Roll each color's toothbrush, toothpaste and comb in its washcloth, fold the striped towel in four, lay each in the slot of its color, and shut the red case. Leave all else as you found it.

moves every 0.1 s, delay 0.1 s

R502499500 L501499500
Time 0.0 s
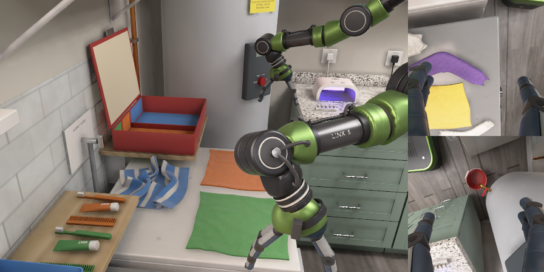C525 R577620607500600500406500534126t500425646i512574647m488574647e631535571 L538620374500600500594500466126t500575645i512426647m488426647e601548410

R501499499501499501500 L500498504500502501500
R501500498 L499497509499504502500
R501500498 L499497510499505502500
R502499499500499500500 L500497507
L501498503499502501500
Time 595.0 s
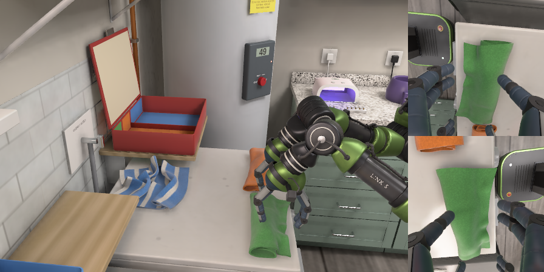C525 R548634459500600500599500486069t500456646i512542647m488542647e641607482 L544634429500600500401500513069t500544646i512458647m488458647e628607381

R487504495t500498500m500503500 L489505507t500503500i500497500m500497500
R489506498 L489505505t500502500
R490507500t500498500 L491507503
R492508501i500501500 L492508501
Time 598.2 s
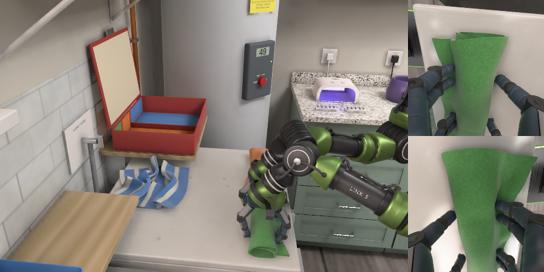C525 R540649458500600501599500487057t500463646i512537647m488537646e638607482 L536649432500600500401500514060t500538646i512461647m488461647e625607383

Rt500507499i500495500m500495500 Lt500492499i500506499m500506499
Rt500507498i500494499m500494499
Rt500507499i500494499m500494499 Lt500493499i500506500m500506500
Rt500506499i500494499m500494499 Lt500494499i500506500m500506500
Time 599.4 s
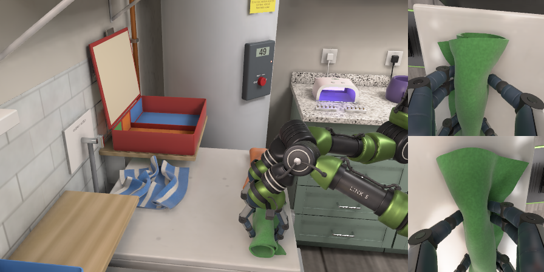C525 R540649458500600501599500487033t500476645i512524646m488528647e638607482 L536649432500600500401500514037t500525645i512472646m488471646e625607383

Rt500504499m500493499 Lm500505499
Ri500497500
Rt500504500
Rm500493499
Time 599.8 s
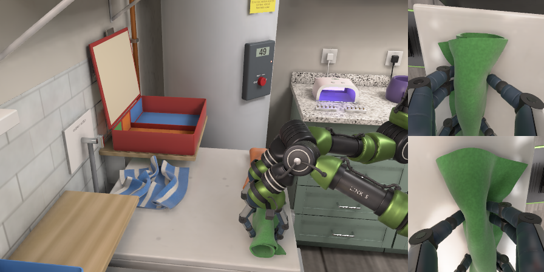C525 R540649458500600501599500487030t500477644i512521646m488527647e638607482 L536649432500600500401500514035t500525644i512473646m488473646e625607383

hold
Rt500504499i500498499
Rt500505499i500497499m500492498
hold
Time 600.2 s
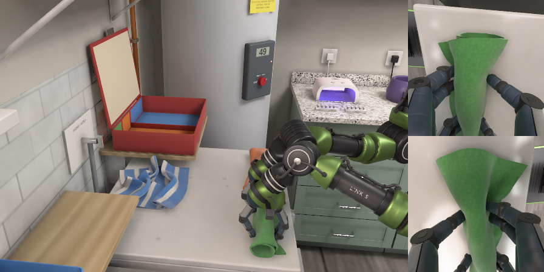C525 R540649458500600501599500487028t500478644i512521646m488526647e638607482 L536649432500600500401500514035t500525644i512473646m488473646e625607383

hold
hold
hold
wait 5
R500498500500500501500 L500497499500500501500
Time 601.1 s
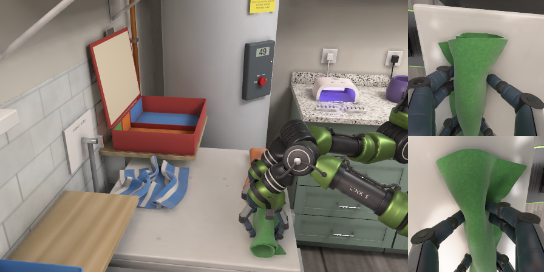C525 R540649458500600501599500487028t500479644i512520646m488526647e638607482 L536649432500600500401500514035t500525644i512473646m488472646e625607383

R500495500 L500494499
R500492500500501502500 L499492499500499502500
R499491500500501503500 L499492500501499503500t500496500i500504500m500504500
R499491500500500504500m500494499 L498491500501500504500
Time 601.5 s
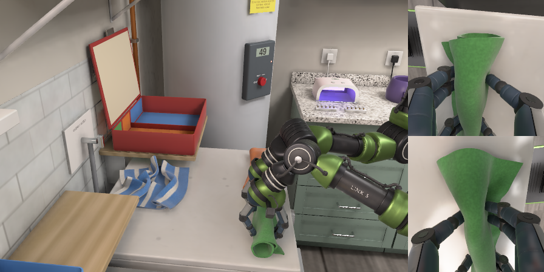C525 R539647458499600501599502487026t500479645i512520646m488524646e639607482 L536647432499600500401499513032t500523644i512474646m488474646e625607383

R498491500500500504500t500504499 L499490501501500504500m500504500
R498490500500500505500t500504499i500497500 L498489501501500506500t500496499i500504499m500505499
R497489500501500507500 L497489501501500507500t500495499i500504499
R496489500501500510500t500504499 L496489500501500510500
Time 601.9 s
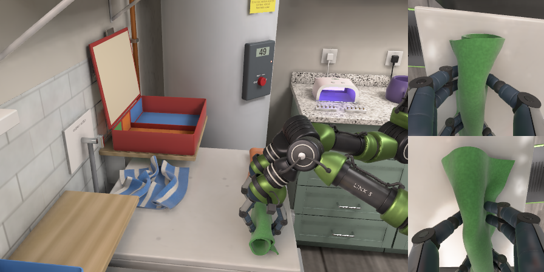C525 R538644458493600501599507486024t500480644i512520646m488521646e640607482 L535644432493600501401493513027t500521644i512477646m488477646e627607382

R496489501502500513500t500504499i500497499m500496499 L496489500501500512500m500504499
R495490501502500515500 L495490501502500514500i500504499
R495490501502500516500t500504499 L495490501502500516500t500496499
R495491500502500516500 L495491501502500516500i500504500
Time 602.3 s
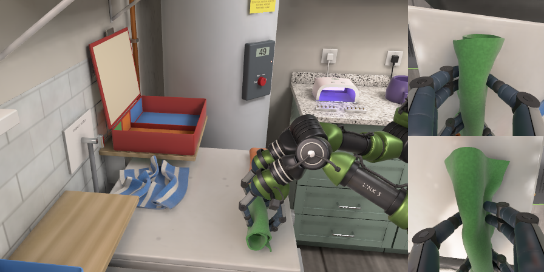C525 R536640458478598503597522487023t500480644i512519646m488521646e645608484 L532640432479598503403478513025t500520644i512478646m488477646e631608379

R495492501502500516500 L495492501502500516500
R495493501502500515500 L495493501502500515500
R495494501502500515500 L495495500502500515500m500504499
R495496500502500514500 L495495500502500514500t500496499
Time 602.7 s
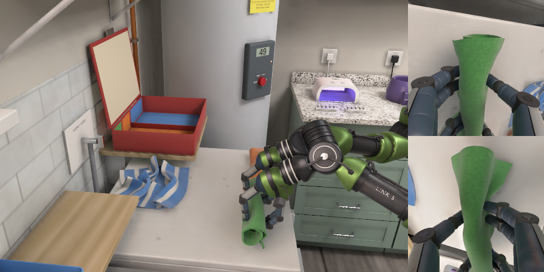C525 R533638459460592505591540488023t500480644i512519646m488521646e651608486 L530638433461592505409460512025t500520644i512478646m488478646e636608376

R495496500502500514500t500504499 L495496500502500514500m500504499
R495497501502500514500i500497500m500496500 L495496501502500514500t500496499i500504499m500504499
R495497501502500515500 L496498500502500515500
R495498501502500515500t500504499m500496499 L496498501502500515500
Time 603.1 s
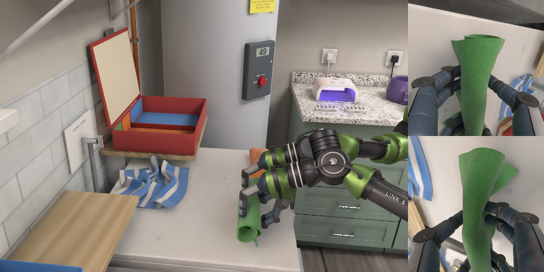C525 R531636459446584507583555489021t500481644i512518646m488520646e655608488 L527636433446584507417445511024t500519644i512479646m488478646e640608373

R496498501502500514500i500497499m500495499 L496498501502500514500
R497498500501500510500 L497499501501500510500m500504499
R499499500t500504499 Lt500496499
Ri500497499
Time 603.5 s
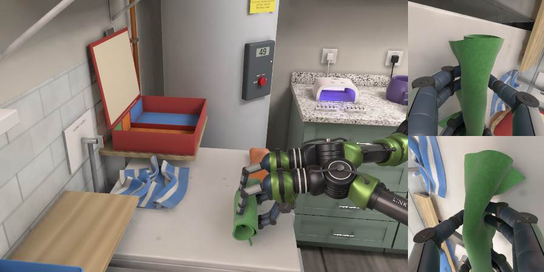C525 R529636459434575509574567490020t500482644i512518646m488519646e657608489 L525636433434574508426433510023t500519644i512479646m488478646e641608371

hold
Rt500505499
Lt500495499
hold
Ri500496499 L501498500
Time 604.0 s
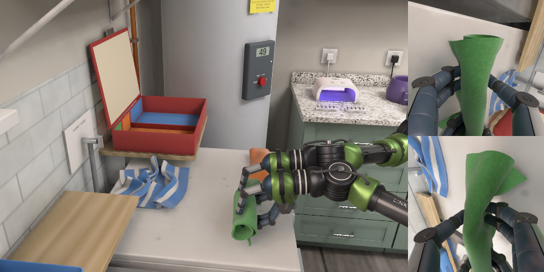C525 R529636459433574509573567490020t500482645i512518646m488519647e657608489 L525636433433574508427433510023t500519645i512479646m488478646e641608371

R500496500m500495498 L500496500i500504499
R500493500 L500492500501501500500m500505500
R499489500 L499489500
R499487500 L499487500m500505499
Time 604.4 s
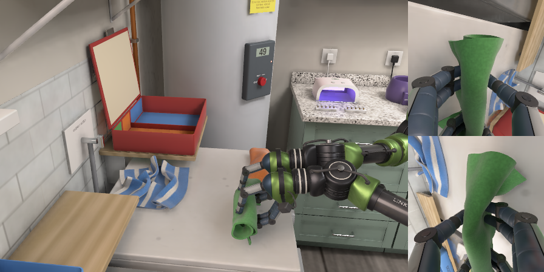C525 R529634459433574509573567490019t500482645i512517646m488519646e657608489 L525634433433574509427433510023t500519645i512479646m488479646e641608371

R498487500 L498487500i500505499
R499489500m500496499 L499489500500500499500t500495499
R499493500 L499493500
R500496500 Lm500505499
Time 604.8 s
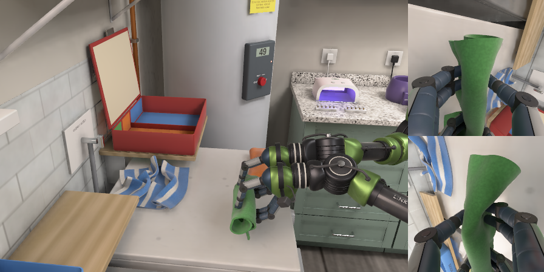C525 R528630459433574509573567490019t500482645i512517646m488519646e656608488 L524630433434574510426433510023t500519645i512479647m488479647e641608372

Lt500494498
L502499500
hold
hold
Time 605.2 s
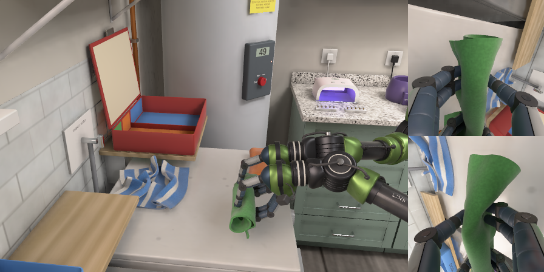C525 R528630460433574509573567490019t500482645i512517646m488519646e656608488 L524630433434575509426433510023t500518645i512479647m488479647e641608372

hold
R501504500 L501504500
R502508500 L501508500
R503511500 L502511500
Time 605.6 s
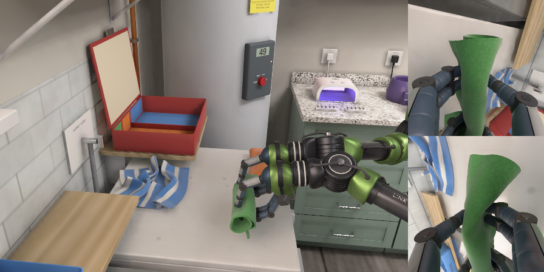C525 R528631460433574509573567490019t500482645i512517646m488519646e656608488 L524631434434575509426433510022t500518645i512479647m488479647e641608372

R503510500 L503511500
R503510499 L504511500
R504510499 L504510499
R505510499 L505509499500500501500
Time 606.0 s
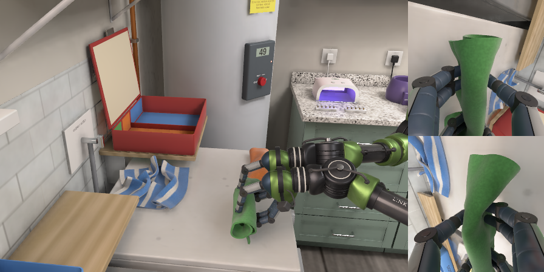C525 R528635459433574509573567490019t500482645i512517646m488519646e657608489 L525635433434575509426433510022t500518645i512479647m488479647e641608372

R506510499 L506509499
R507509499 L507510499
R508509499 L508509499
R508508499 L508509499
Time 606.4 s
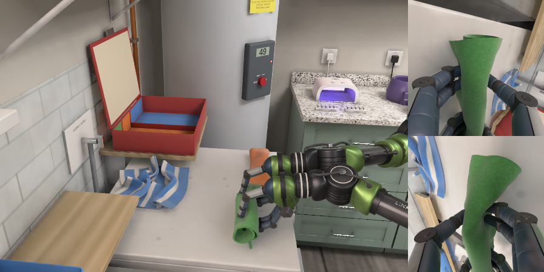C525 R530639459433574509573567490019t500482645i512517646m488519646e658607490 L527639433433574509427433510022t500518645i512479647m488479647e643608370

R509508499500500499500 L509508499
R509507499 L509508499
R509507499 L509507499
R508506499 L508506499
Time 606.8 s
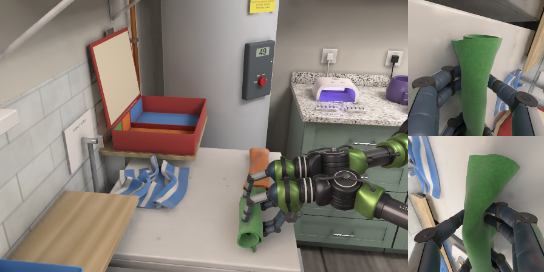C525 R533642459434575509574566490019t500482645i512517646m488519646e660607491 L530642433433574509427433510022t500518645i512479647m488479647e644607369

R508506499 L508506499
R508505499 L508505498
R509505499 L509505499
R509505499 L509505499
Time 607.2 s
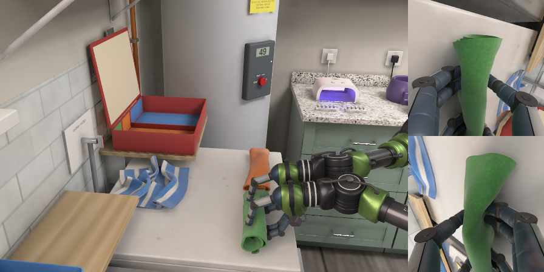C525 R536644458434575509574567490019t500482645i512517646m488519646e662607492 L532644432434574509427433510022t500518645i512479647m488479647e646607367

R509505499 L509504499
R508505499 L508504499
R508504499 L508504498
R509504499 L508504498
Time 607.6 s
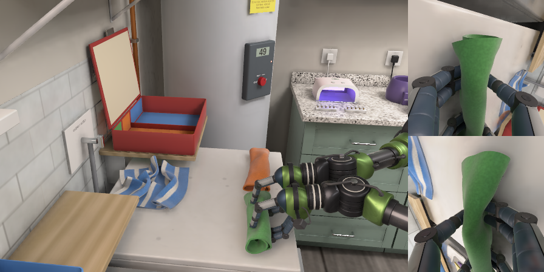C525 R538646458434575509574567490019t500482645i512517646m488519646e663607493 L535645432433574509427433510022t500518645i512479647m488479647e647607366

R508504499 L508504499
R506503499 L506503499
Rm500496499
R502501500
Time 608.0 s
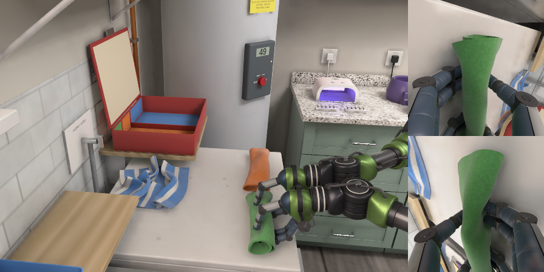C525 R540646458434574509574567490019t500481645i512517646m488518646e664606494 L537646432433574509427433510022t500519645i512479647m488480647e648607364

Rt500506498
hold
L501500500500500499500
R501500500500500497500 L501500500499500497500
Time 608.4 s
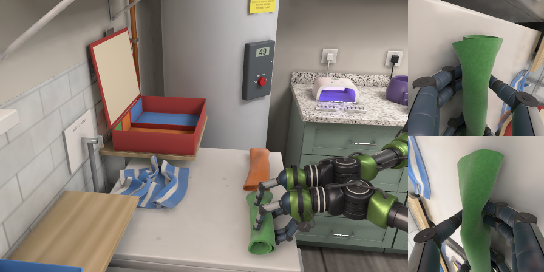C525 R540646458434575509574567490019t500481645i512517646m488517646e664606494 L537646432433574509427433510022t500519645i512480647m488480647e648607364

R502501500500500495500 L502500500499500495500
R502500500499500493500t500504499i500498500m500498500 L502501500499500494500
R502500500499500492500t500499500i500502501m500502501 L502501500499500493500
R502500500499500491500t500496501i500505501m500505501 L502501499499500493500t500496499i500503499m500503499
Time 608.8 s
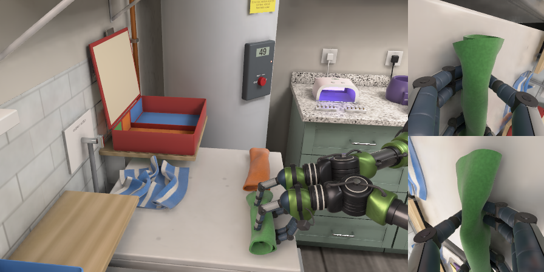C525 R541647458439579508578561489021t500480645i512517646m488518646e664607493 L537647432438578509423437511022t500519645i512480646m488480647e647607365

R502500500499500491500t500496500i500506500m500506500 L503500499499500492500t500502500i500499500m500498500
R503500500499500491500t500495500i500507500m500507500 L503500499498500491500t500505500i500496500m500495500
R503499500499500491500i500504500 L503500500498500491500t500505500
R503499499499500491500t500496499i500503500m500504500 L503499500499500490500t500505500i500495500m500495500
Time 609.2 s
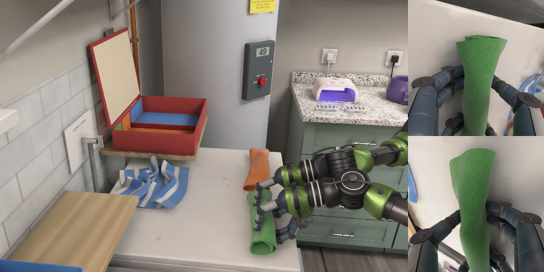C525 R542647458448585507585552489035t500473646i512524646m488525647e662607492 L538647432446584507417446512031t500525646i512477646m488477646e646607367

R503499499499500491500t500495499i500504500m500503500 L504499499499500490500t500505500i500496500m500496500
R504499499499500492500i500503500 L504499499499500491500t500505500i500496500m500496500
R504499499499500492500t500495500i500504500m500503500 L504499500499500491500t500506500i500496500m500496500
R504499499499500492500m500503500 L504499500499500492500
